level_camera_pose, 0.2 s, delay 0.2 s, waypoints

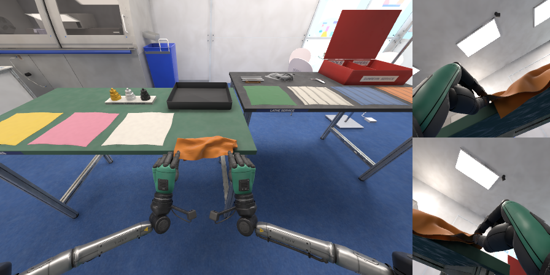R 89 376 338, -13 0 99, 0 -100 0, 0, tips 15 37 125, 18 47 124, 7 45 63, -10 43 56, -22 42 51. L -107 384 344, 14 -1 99, 0 100 1, 0, tips 15 -37 125, 17 -49 125, 6 -44 70, -10 -40 62, -21 -39 56. Base. Head 0 28. Camera 394, 0 66 75, 100 0 0
R522594334487500599500400500000t500500500i500500500m500500500r500500500l500500500 L473596336514499599500600501000t500500500i500500500m500500500r500500500l500500500 B500500500 E500500

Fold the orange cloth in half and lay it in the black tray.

R522593335t502521492i503483492m500499501l501499501 L473595336514500599500600500001t502478492i504517493m500500497r500500496l500500497 E503500
